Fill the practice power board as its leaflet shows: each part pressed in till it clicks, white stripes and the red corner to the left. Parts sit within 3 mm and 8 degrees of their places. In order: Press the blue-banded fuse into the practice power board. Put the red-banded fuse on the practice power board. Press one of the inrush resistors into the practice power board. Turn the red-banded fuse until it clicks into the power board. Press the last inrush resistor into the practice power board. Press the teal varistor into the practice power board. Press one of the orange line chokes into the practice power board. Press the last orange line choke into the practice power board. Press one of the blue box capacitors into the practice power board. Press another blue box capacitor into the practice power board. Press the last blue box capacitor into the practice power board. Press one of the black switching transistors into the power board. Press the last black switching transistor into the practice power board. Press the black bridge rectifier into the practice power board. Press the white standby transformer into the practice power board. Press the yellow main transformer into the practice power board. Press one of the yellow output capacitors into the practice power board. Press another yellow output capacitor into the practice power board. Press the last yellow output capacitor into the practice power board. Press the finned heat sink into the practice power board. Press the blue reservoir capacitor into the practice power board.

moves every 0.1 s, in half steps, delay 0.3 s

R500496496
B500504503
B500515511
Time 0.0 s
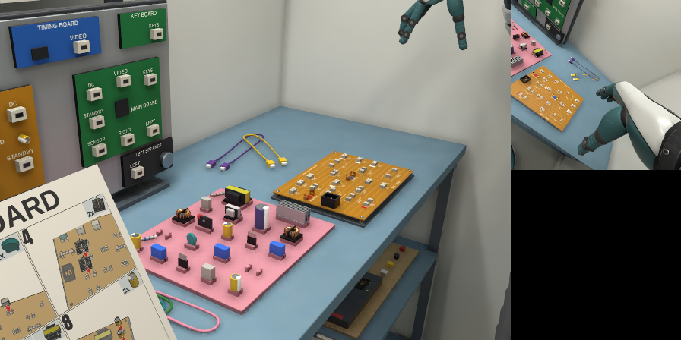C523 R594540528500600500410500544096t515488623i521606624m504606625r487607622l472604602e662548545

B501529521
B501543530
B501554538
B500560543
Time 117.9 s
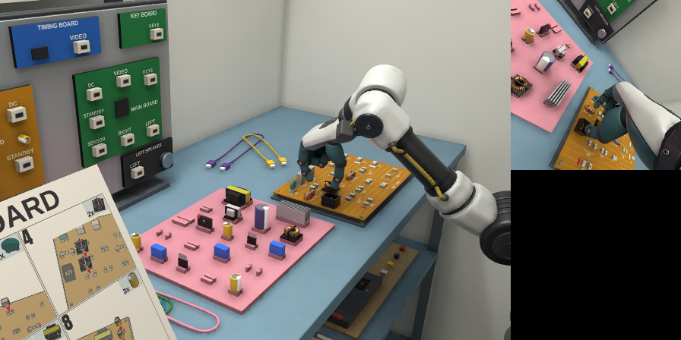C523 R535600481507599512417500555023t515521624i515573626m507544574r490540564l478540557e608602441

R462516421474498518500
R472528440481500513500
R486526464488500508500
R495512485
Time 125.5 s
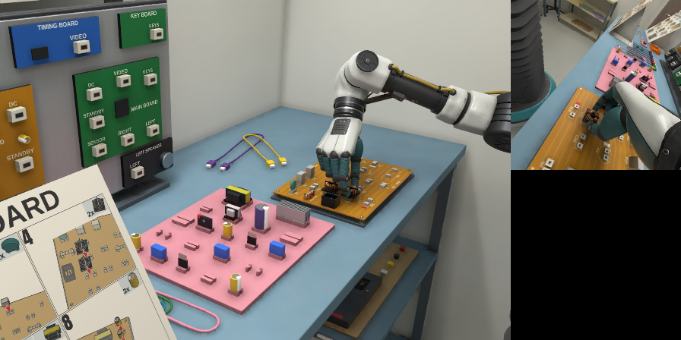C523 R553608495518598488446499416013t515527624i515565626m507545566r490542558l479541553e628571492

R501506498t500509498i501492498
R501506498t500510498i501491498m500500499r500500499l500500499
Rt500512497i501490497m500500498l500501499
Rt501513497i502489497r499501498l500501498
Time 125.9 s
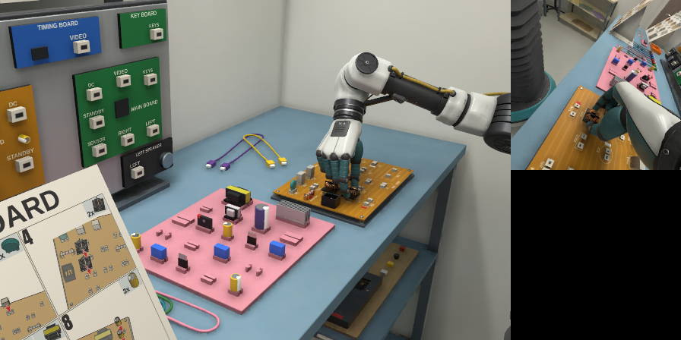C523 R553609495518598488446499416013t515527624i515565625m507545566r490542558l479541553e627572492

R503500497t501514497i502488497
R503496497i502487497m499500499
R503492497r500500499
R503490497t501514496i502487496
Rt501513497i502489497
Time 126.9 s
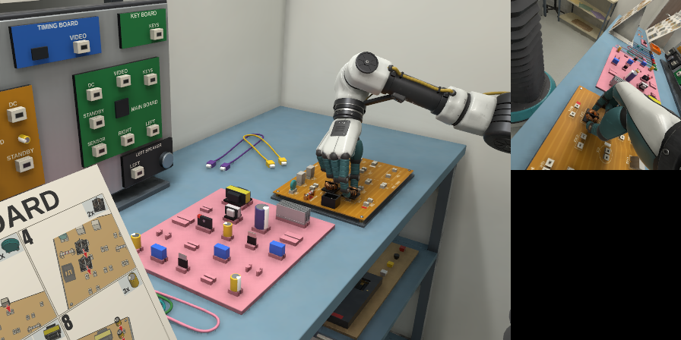C523 R553609495518598488446499416012t514527624i515565626m506545563r490543556l478542551e628571492

R500492497t500498500i500502500
R500486497t500496500i500505500
R495470493500504500500t500495500i500507500m500500502r500499502l500499501
R485454487500512500500i500505500m500499505r500497503l501497503
R464448472500522500500t501499500m500500506r500498506l501498505
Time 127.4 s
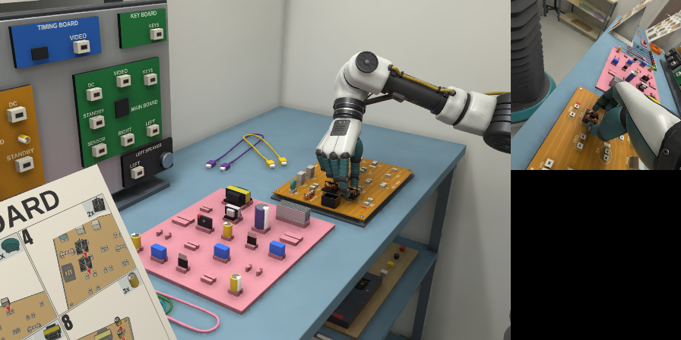C523 R553608494518598488446499416016t514524625i515567626m506545563r490543556l478542551e628571492

R443452459500532500500m500500506r500499504l500499503
R432466450500536500500m500500506r500500503l500500502
R428478449500538500500t500501500i500499500m500499504r500500502l500500502
R429488450502538501500m500500503r500500502
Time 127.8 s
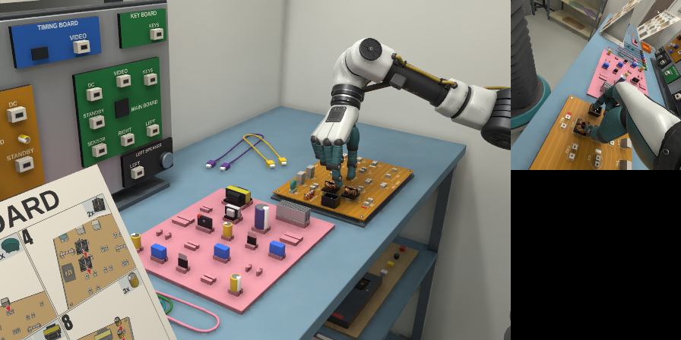C523 R546599490516598485435499424022t515521625i515572626m506544569r490540561l479539555e625571492

R429492450502538501500m500500502r500500502
R432494450502538501500r500500502l501500502
R431496449502538501500r500500502
R431496449502538501500r500500502
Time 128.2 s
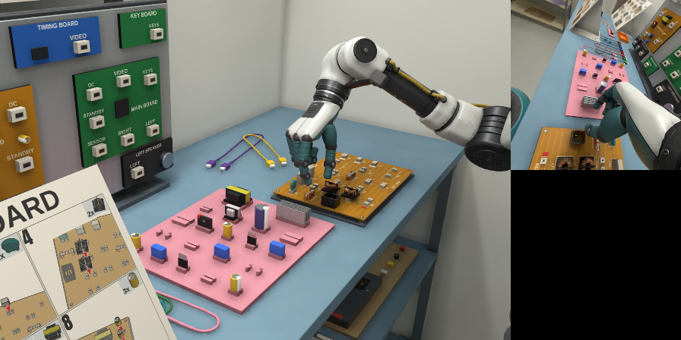C523 R531596480512598482417500444020t515522625i515572626m506543573r490540563l478539557e615579483

R429498450500538500500l500500501
R431498449500538500500l500500501
R431498449502538501500
R431498449503538500500
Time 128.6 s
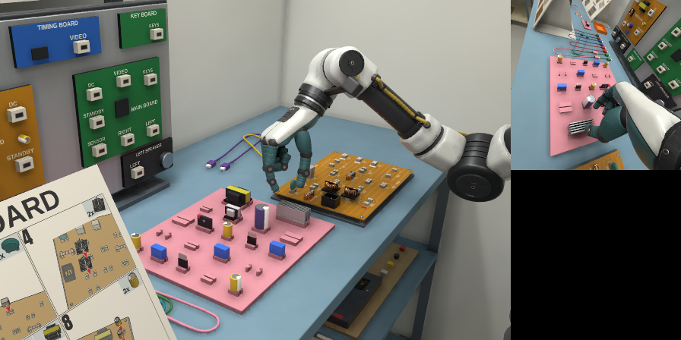C523 R516596470506598479405500469020t515522625i515571626m506543574r490540565l479539559e602587468

R429496450503538500500
R429498450503538500500
R428498449502538501500
R431498449503538500500
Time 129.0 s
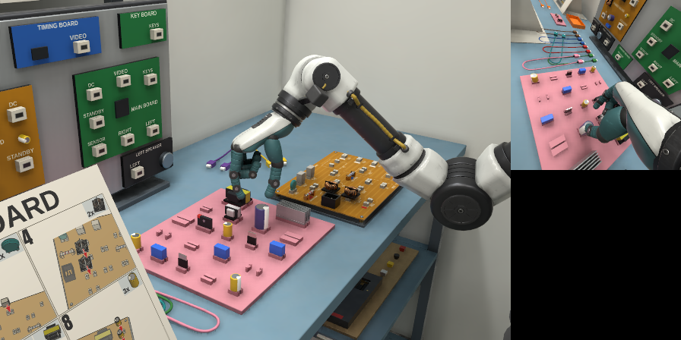C523 R502596460501598478400500495020t515522625i515571626m506543574r490540566l479539560e588590448

R431498449503538500500
R431504449503538500500
R431508449502538501500
R429516450502538501500
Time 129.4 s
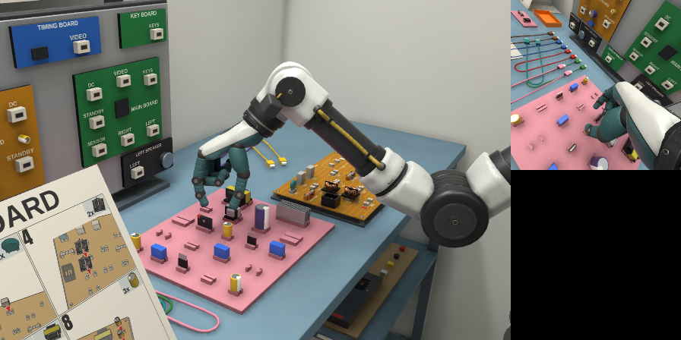C523 R485596449495598479403500525020t515522625i515571626m506543574r490540566l479539560e578586430

R435524453503536500500
R450534463503528500500
R468540476502518501500
R486530488502510501500
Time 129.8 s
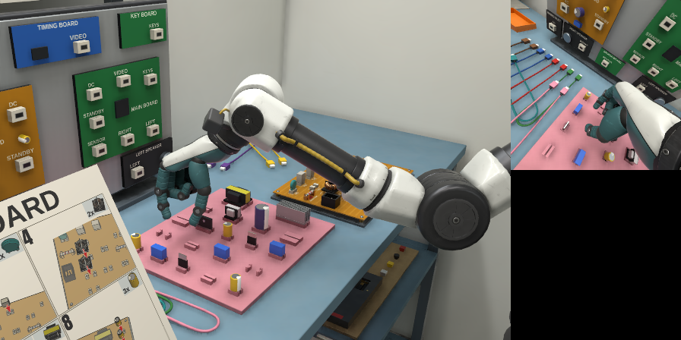C523 R472599441491598481411501547020t515522625i515571626m506543574r490540566l479539560e571578418

hold
hold
hold
hold
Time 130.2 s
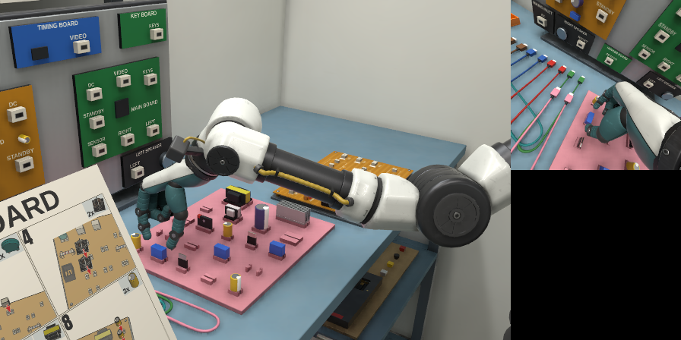C523 R467605438489598483416500554020t515522625i515571626m506543574r490540566l479539560e570576415

R501500498498500499500
R501506498
R500516500
R501524498
R501518498
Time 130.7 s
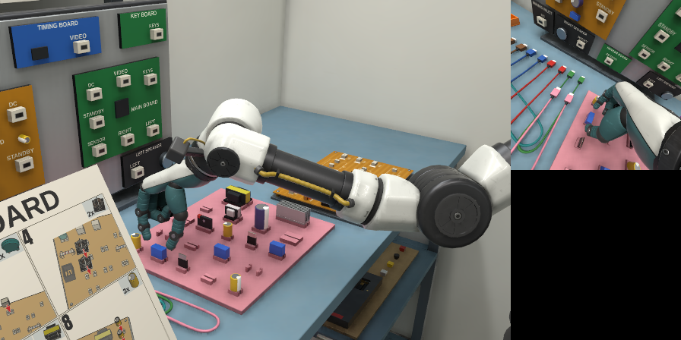C523 R468605437489598482416501554020t515522625i515571626m506543574r490540566l479539560e570576415

R501508498500502500500
hold
hold
R503496497
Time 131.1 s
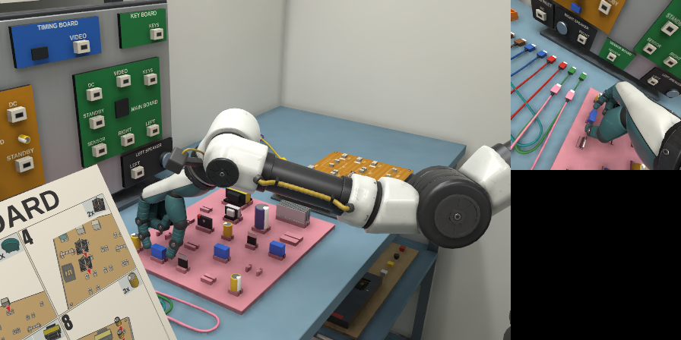C523 R467610438489598482416501554020t515522625i515571626m506543574r490540566l479539560e570577415

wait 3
Rt500506500i500494500
hold
Ri500494500
Rt500505500i500494500
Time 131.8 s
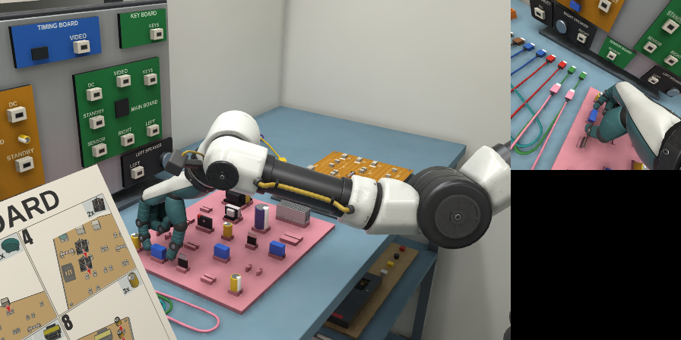C523 R467610438489598482416501555019t515523625i515571626m506543574r490540566l479539560e570577415

Rt500505500i500494500
Rt500500499i500497499
Rt500505499i500493498m500500499
Rt501510497i502489496m500500497r500500497l500500498
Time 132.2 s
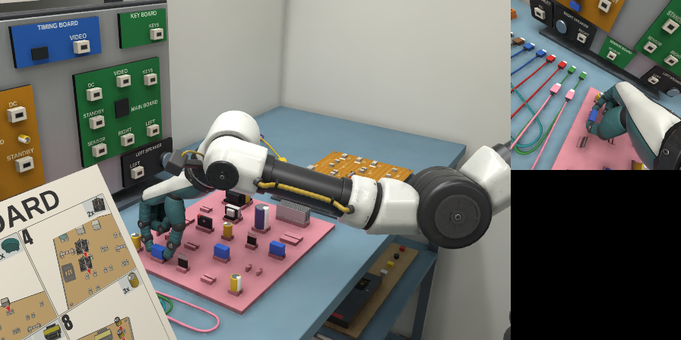C523 R467610438489598482416501555010t515529625i515564626m506543574r490540566l479539560e570577415

Rt501515496i502487496l501500497
Rm500500497r500500497
Rt501515496m500500497r500500497l501501497
R501492498i502487496m500500497r500500497
